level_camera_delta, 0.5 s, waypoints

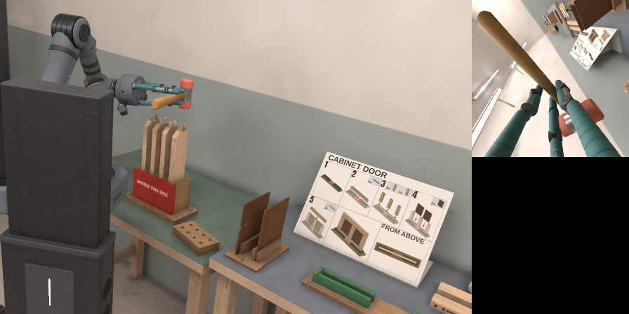R -144 327 1400, 95 -9 -31, 6 99 -9, 32. Base. Camera 1503, 4 34 94, 99 -12 0

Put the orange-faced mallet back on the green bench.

R495558477500495497470 B500500500
